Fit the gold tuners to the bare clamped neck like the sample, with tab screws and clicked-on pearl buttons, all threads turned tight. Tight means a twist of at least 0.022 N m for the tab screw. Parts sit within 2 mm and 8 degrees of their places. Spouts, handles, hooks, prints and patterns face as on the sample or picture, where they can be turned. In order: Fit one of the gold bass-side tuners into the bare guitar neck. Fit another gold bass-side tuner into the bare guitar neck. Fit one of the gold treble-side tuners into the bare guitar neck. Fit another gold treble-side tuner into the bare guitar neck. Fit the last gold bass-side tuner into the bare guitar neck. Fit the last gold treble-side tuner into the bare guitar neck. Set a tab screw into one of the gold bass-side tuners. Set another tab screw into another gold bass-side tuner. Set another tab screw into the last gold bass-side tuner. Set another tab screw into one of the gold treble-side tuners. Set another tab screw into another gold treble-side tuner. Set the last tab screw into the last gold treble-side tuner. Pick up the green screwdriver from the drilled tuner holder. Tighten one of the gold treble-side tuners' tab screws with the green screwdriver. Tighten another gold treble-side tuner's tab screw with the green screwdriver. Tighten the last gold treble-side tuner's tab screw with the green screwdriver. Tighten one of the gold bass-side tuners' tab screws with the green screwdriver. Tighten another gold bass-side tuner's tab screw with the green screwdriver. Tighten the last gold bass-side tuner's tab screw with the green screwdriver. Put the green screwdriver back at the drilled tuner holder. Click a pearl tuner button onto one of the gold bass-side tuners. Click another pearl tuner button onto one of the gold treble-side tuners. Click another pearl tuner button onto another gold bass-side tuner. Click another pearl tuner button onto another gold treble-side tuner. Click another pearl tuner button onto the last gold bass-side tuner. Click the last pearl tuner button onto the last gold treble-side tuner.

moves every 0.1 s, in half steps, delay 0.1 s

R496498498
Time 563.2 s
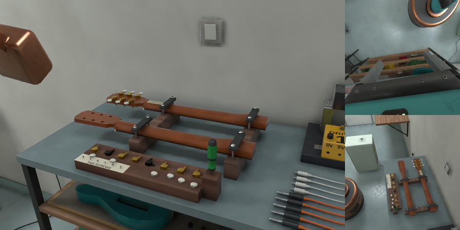C525 R441550315500600500408500539110

B504501500
B514503500
B528507500
B541510500
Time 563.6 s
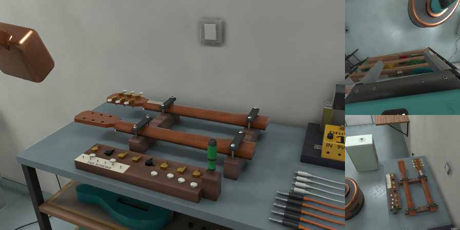C525 R442550320500600500408500539110

R498498504 B551513500
B557514500
B559515500
B557514500
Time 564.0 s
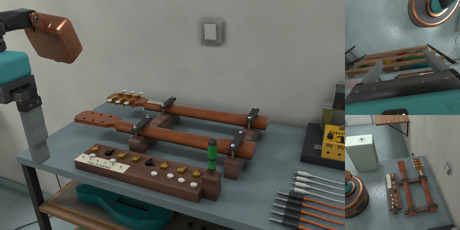C525 R446550345500600500408500539110

B552513500
B544511500
B533508500
B519505500
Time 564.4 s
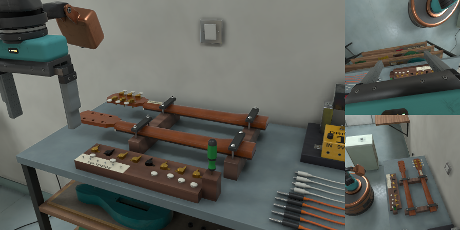C525 R449550365500600500408500539110

hold
hold
hold
hold
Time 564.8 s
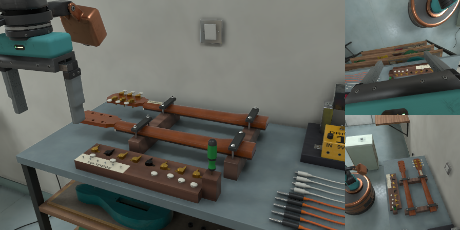C525 R449550366500600500408500539110

hold
hold
hold
R494508520
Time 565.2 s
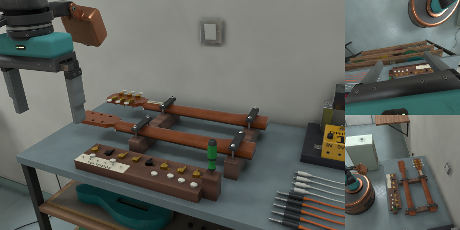C525 R449550366500600500408500539110

R490518545
R486532579
R482542601501502499500
R480550614
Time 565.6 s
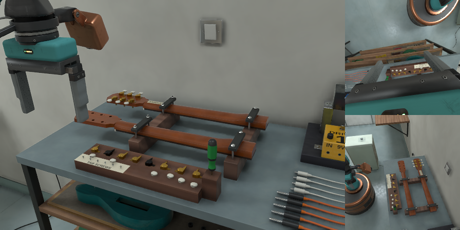C525 R447556379500600500408500539110

R480550617501502499460
R478550618501500499460
R480550620501500499460
R480552620501502499460
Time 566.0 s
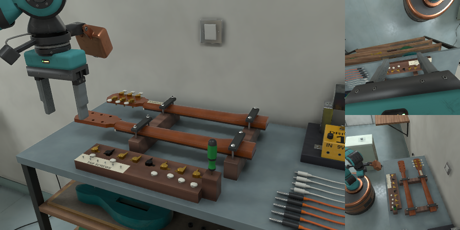C525 R444565401501600499408501540057

R480552620501502501470
R478552618
R478550618
R478550618501502499500
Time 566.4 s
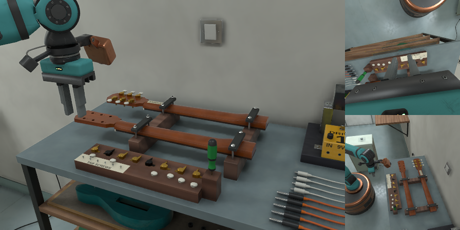C525 R441575422500600499409500541027

R481550618
R481552618
R481552618
R480554617
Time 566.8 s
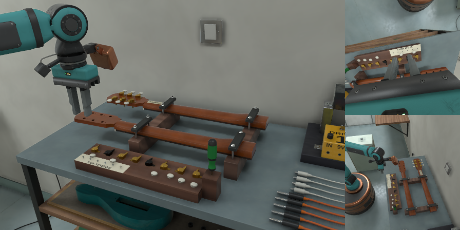C525 R437585444500600499409501541027

R480558614503502500500
R482558598
R486558579
R491552552
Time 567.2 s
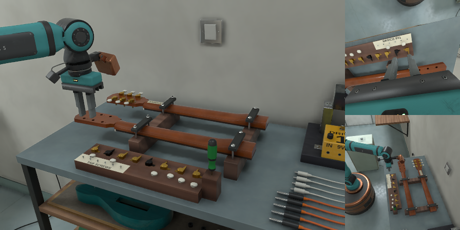C525 R434596463500600500409501542027

R493542531
R497526514
hold
hold
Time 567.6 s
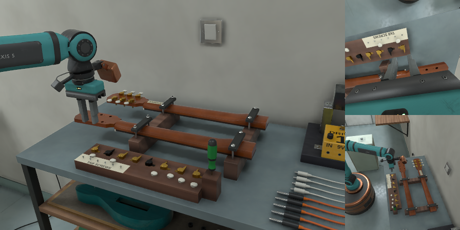C525 R434602467500600500409500542027

hold
hold
hold
R496494498
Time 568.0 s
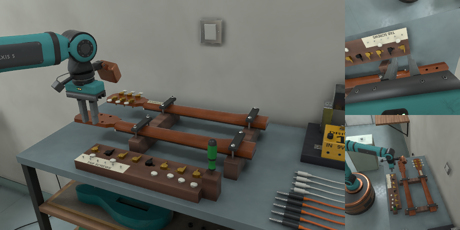C525 R434602467500600500409500542027

R494494497
hold
hold
hold
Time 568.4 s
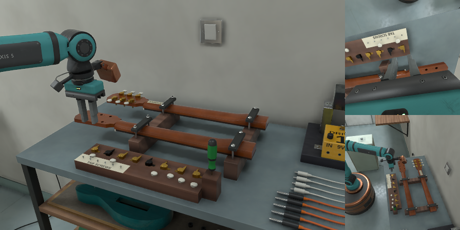C525 R433602467500600500409500542027

R499512499
R499532499
R497556497
R497572497
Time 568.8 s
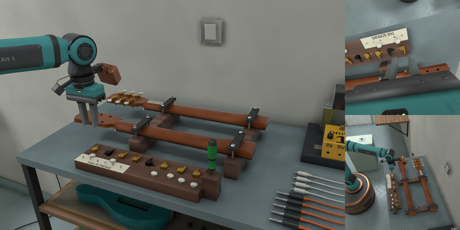C525 R433607467500600500409500542027

R497572497500502500500
R499562499
R499544499
R496528498
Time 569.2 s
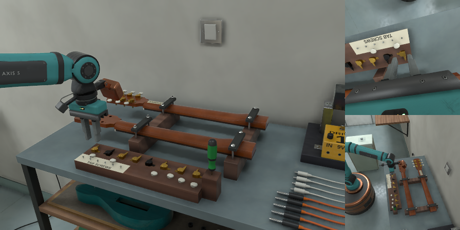C525 R434620467500600500410500543027

R496514498
hold
hold
hold
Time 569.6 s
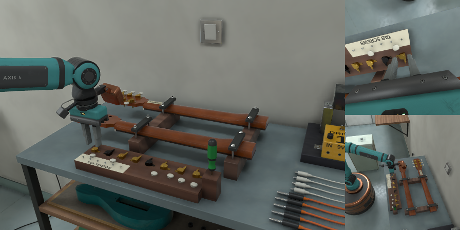C525 R433622467500600500410500543027

R500508500
R500518500
R500524500
R499522499
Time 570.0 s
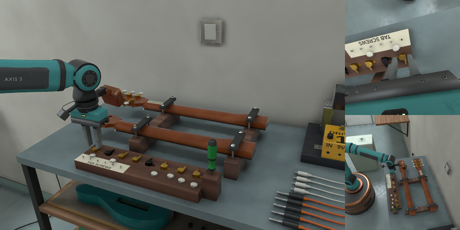C525 R434625467500600500410500543027

R499516499
R497508500
R497502500
hold
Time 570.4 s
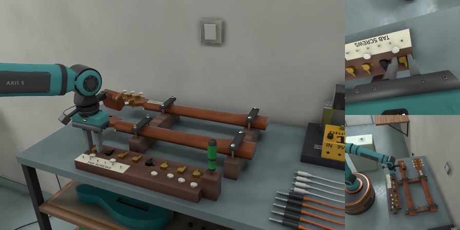C525 R434627467500600500410500543027

R499498499500500500473
hold
hold
hold
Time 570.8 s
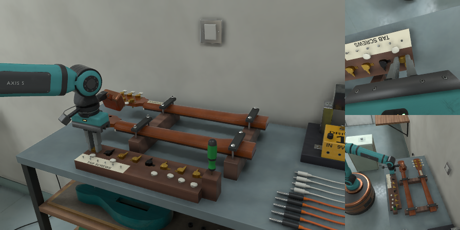C525 R434627467500600500410500543017

hold
hold
R497488500
R497474500
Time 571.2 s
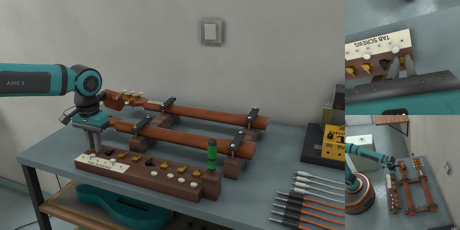C525 R434627467500600500410500543018

R497452500
R495436507
R489426532
R482424563
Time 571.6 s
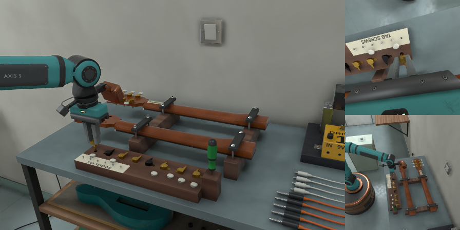C525 R433617469500600500410500543018

R475430588
R473440601
R472448605
R472454608
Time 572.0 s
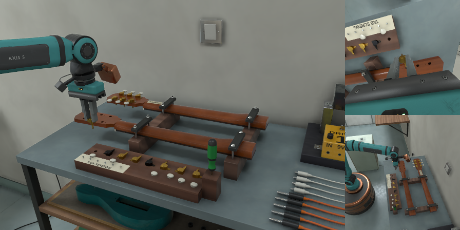C525 R429606486500600500410500543018

R470460609500502500500
R470468609
R475484597
R479500577
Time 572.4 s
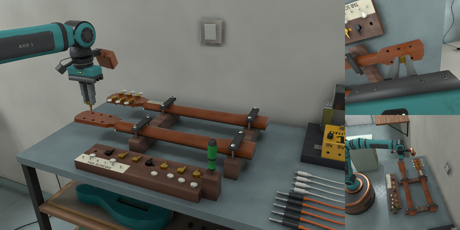C525 R424600506500600499410501544018

R487514548
R492520524
R497514506
hold
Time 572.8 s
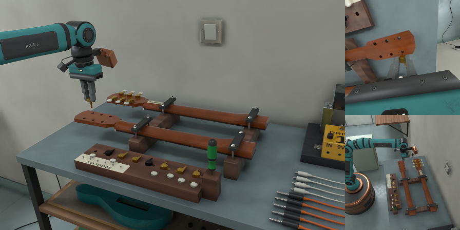C525 R422603513500600499410500544018

R497500497501500499500
hold
hold
R499500499
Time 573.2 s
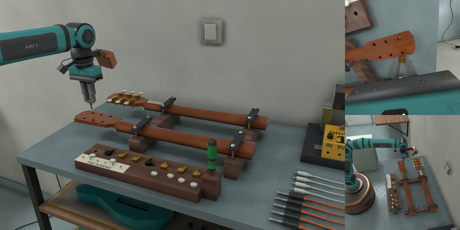C525 R422604513501600500410501544018

R499506501
R499514501
R499520501
R499522499
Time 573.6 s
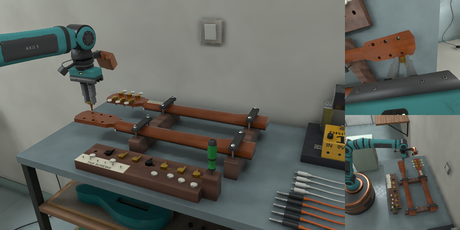C525 R422606513501600500410501544018

R499522499
R499520499
R499518499
R497516497
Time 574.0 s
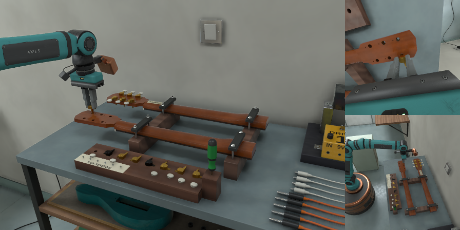C525 R422610513501600500410501544018

R497514497
R499516499
R497516500
R497512500
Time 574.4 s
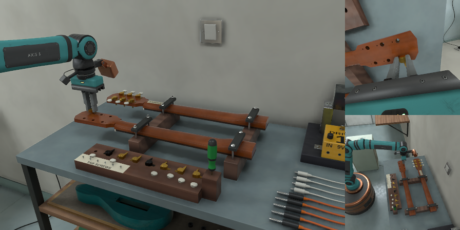C525 R422614513501600500410501544018

hold
hold
R499502499500500500510
R499502499500500500508
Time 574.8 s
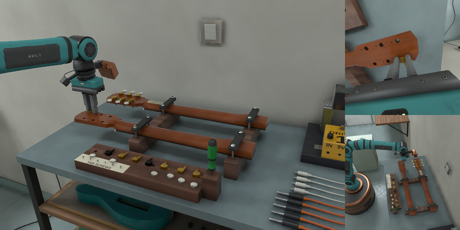C525 R422614513501600500410501544028

hold
hold
R499486499
R500466497
